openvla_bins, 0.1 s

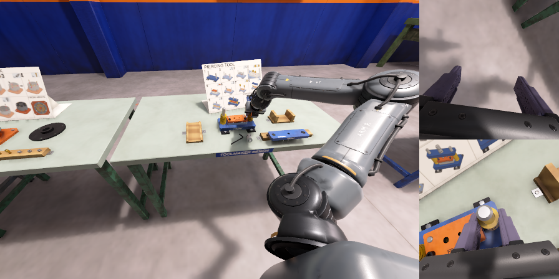R 235 -148 790, 9 10 99, 99 9 -10, 33. L -356 608 464, -15 48 87, 61 -65 46, 94. Base. Head -73 43. Camera 1396, 0 -73 -68

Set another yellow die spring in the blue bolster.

128 130 130 128 128 128 63 128 128 128 128 128 128 255 128 128 128 128 128
